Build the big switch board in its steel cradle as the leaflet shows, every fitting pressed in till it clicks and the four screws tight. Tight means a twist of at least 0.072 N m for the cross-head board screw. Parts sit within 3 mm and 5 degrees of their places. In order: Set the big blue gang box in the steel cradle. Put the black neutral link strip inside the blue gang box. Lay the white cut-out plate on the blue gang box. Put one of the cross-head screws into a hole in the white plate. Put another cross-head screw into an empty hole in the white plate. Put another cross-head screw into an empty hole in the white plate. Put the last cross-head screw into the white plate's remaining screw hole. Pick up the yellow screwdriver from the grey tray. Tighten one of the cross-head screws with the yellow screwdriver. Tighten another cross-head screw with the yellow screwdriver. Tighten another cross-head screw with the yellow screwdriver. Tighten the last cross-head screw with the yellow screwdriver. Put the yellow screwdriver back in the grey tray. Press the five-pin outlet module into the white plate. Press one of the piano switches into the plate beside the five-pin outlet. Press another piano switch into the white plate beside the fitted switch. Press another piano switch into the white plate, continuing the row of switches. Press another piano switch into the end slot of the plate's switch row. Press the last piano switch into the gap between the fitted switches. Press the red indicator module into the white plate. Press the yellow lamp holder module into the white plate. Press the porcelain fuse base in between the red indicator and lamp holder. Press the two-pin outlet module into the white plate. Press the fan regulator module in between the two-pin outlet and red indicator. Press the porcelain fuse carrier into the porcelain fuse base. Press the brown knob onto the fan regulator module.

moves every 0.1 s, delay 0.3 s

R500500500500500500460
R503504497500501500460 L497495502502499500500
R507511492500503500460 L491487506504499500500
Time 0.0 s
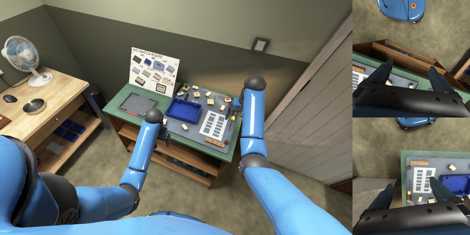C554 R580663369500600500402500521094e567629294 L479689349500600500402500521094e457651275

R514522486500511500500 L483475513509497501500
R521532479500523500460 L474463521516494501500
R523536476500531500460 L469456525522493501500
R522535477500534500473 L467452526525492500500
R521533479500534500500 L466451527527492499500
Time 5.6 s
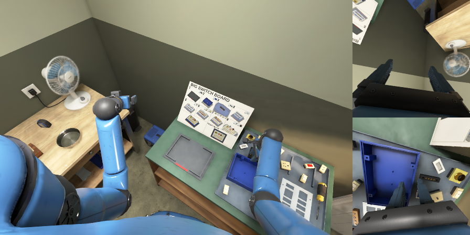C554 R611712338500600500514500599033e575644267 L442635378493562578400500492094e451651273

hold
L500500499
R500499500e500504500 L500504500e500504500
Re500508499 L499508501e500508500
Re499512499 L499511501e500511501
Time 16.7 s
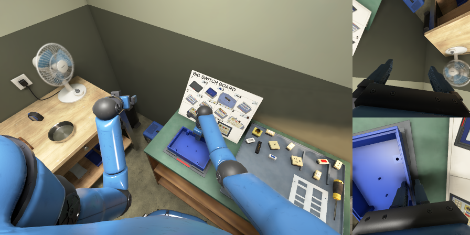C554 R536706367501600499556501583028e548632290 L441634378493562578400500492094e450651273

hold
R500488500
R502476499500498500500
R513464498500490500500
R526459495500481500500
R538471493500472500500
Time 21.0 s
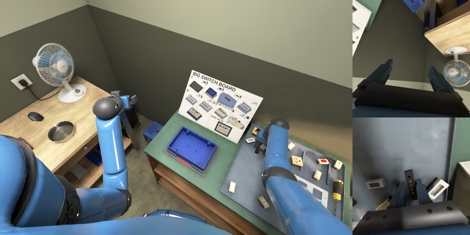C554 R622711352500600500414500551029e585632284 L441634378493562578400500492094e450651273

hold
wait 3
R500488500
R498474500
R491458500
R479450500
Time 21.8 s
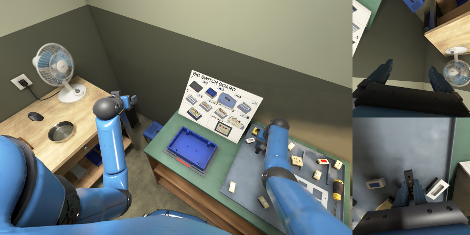C554 R622711352500600500414500551017e585632284 L441634378493562578400500492094e450651273

R459464499
R441483498500499501500
R434495498500494500500
R433499498499487500500
R434500499499476501500
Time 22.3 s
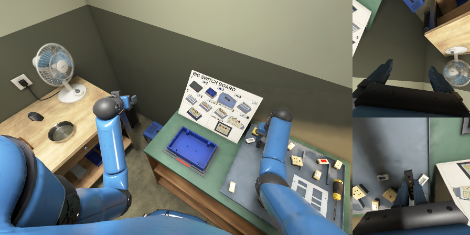C553 R612691352500600501414500551017e579637279 L441634378493562578400500492094e450651273

R436500499500467501500
R439500498500463501500
R443501498500462501500
R445500499500461501500
R446500499500461500500
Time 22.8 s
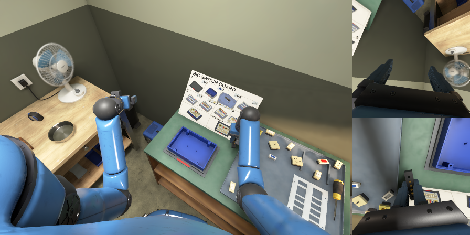C554 R576690351500600500402500519017e564643273 L441634378493562578400500492094e450651273

R444500498500462500500
R442501498500463500500
R445509499500466501500
R452518499500472501500
R470524499500484501500
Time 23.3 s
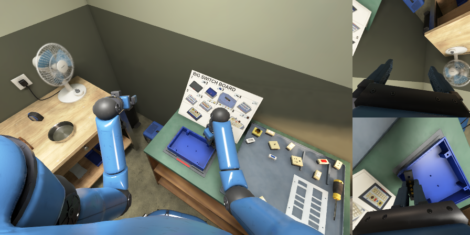C554 R545690350500600500415500447017e553644271 L441634378493562578400500492094e450651273

R489526500500494500500
R499519500
R501511500
R501506500
hold
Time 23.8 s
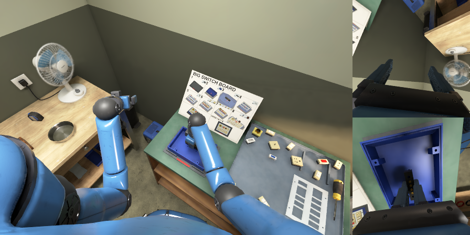C554 R525700350500600500444500417017e546643273 L442634378493562578400500492094e451651273

R500500500
hold
hold
hold
hold
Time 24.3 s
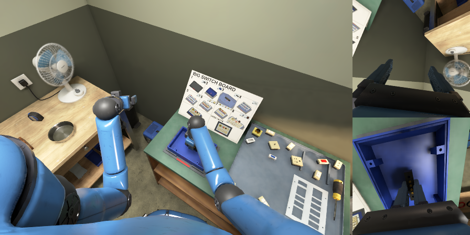C554 R525703350500600500444500417017e546643273 L442634378493562578400500492094e451651273

R500504499
R500508499
R500509500
R500508501
R501507500
R500506500501500501500
R500506500
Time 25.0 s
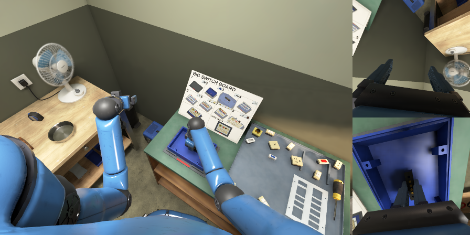C554 R525706350500600500444500417017e546643273 L442634378493562578400500492094e450651273

R500506499500500500500
hold
hold
hold
R500503499
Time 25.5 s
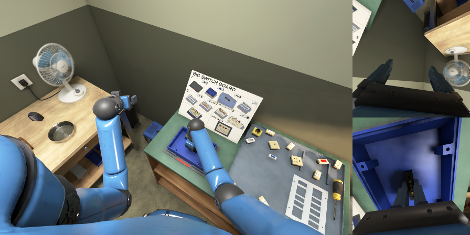C553 R525709350500600500444500417017e546643274 L442634378493562578400500492094e451651274

R500501499500500500514
R500500499
hold
hold
hold
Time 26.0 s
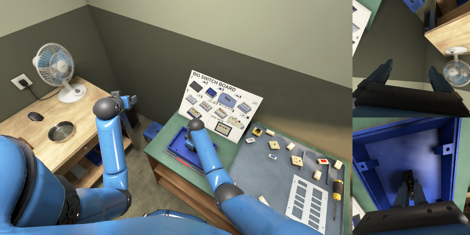C553 R525709350500600500444500417017e546643273 L441634378493562578400500492094e450651273

hold
R500489500
R502475499500500500515
R508461496
R517453491
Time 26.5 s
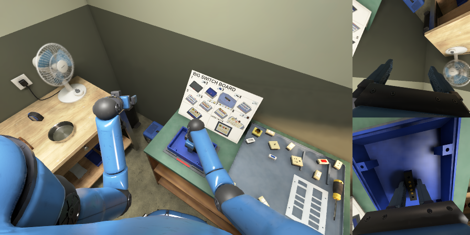C554 R525708350500600500444500417031e546643273 L441634378493562578400500492094e450651273

R534465483
R549483474
R556494470
R558499470
R558501470
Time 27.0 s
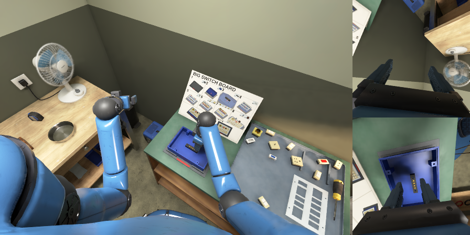C554 R536690344500600501444501417046e550645268 L442634378493562578400500492094e451651273

R557500470
R557500470
R557501470
R558501470
R558500470
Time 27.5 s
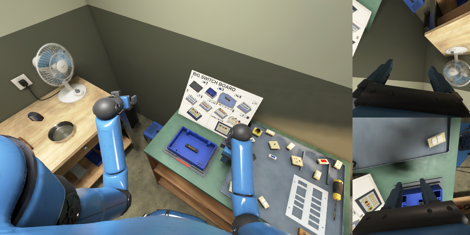C554 R567689327499600501444500417046e559651252 L441634378493562578400500492094e450651273

R558500470
R558500470
R557501470
R558501470
R558500470
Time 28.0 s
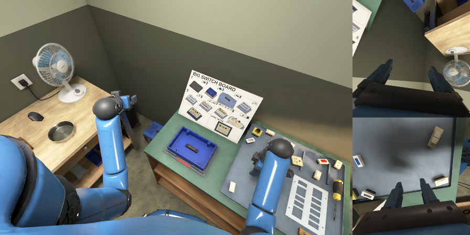C554 R599689311499600501444500417046e563652243 L441634378493562578400500492094e450651273

R558499470
R558500470
R559500470
R559500470
R558501470
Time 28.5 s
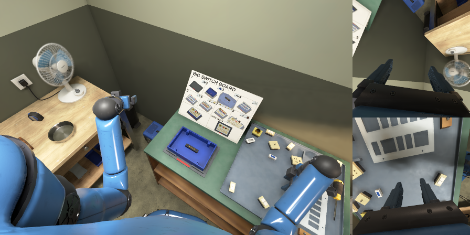C554 R630689295499600501444500417046e570651244 L441634378493562578400500492094e450651273

R552506472
R545511476
R529517485
R513520494
R504516498
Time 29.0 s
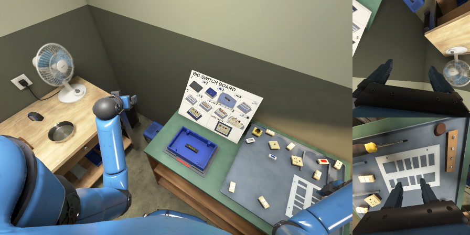C554 R660691279499600501444500417046e587647246 L441634378493562578400500492094e450651273

R501509499
R500505500
R500503500
hold
hold
